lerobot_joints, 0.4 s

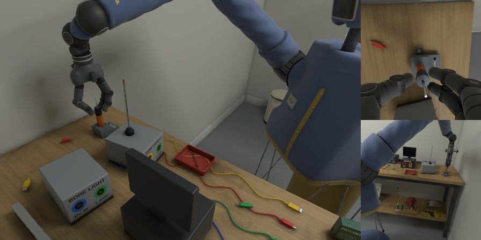R joints 132 3 -147 72 -56 56 -67, 921 -85 126, -5 -4 -100, -77 -64 6, 25, tips 0 -25 176, 15 23 178, -15 23 179. Torso joints 467. Base. Camera 715 666 552, -13 -83 -55, -99 13 3
{"j1.pos": 131.7, "j2.pos": 2.9, "j3.pos": -146.6, "j4.pos": 71.9, "j5.pos": -55.9, "j6.pos": 56.4, "j7.pos": -67.1, "grip.pos": 17, "thumb_x.pos": 0.0, "thumb_y.pos": -24.6, "thumb_z.pos": 176.3, "index_x.pos": 15.2, "index_y.pos": 23.1, "index_z.pos": 178.3, "middle_x.pos": -15.2, "middle_y.pos": 23.1, "middle_z.pos": 178.6, "t1.pos": 467.2, "forward.pos": 0.0, "left.pos": 0.0, "turn_left.pos": 0.0}

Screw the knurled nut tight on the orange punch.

{"j1.pos": 133.2, "j2.pos": 2.9, "j3.pos": -146.8, "j4.pos": 74.8, "j5.pos": -53.6, "j6.pos": 53.2, "j7.pos": -110.5, "grip.pos": 17, "thumb_x.pos": 0.0, "thumb_y.pos": -24.7, "thumb_z.pos": 176.3, "index_x.pos": 15.2, "index_y.pos": 23.2, "index_z.pos": 178.3, "middle_x.pos": -15.2, "middle_y.pos": 22.9, "middle_z.pos": 178.6, "t1.pos": 467.0, "forward.pos": 0.0, "left.pos": 0.1, "turn_left.pos": 0.0}
